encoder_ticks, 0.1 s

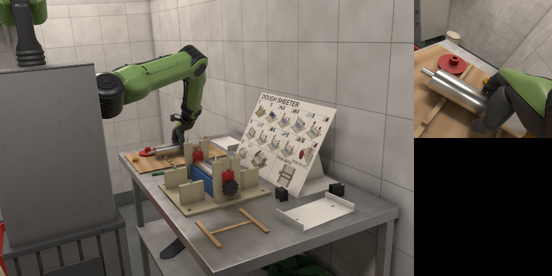R joints -51 112 81 13 116, 488 -524 33, 0 9 -100, 100 -2 0, 56, tips 15 11 125, 21 82 125, 4 82 125, -13 82 122. Torso joints 686. Base. Camera -986 17 533, 87 -40 -28, -43 -90 -6
1463,3320,2966,2196,3366,56,15,11,125,21,82,125,4,82,125,-13,82,122,686,0,0,2048

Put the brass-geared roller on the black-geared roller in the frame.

1462,3320,2966,2196,3365,54,15,14,125,21,80,125,4,81,125,-13,81,122,686,0,0,2048
